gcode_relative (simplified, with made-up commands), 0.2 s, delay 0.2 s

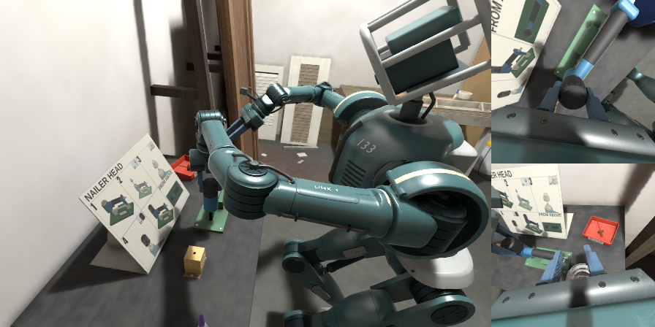R 465 -256 845, 71 24 -67, 33 -94 0, 40. L 490 -38 773, 0 0 -100, -95 -30 0, 45. Base. Camera 340 618 1271, 6 -85 -52, -99 -11 5

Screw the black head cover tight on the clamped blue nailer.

T2 G91 G1 X0.5 Y0.2 Z-0.1 A0.0 B0.0 C-23.8 S38.7
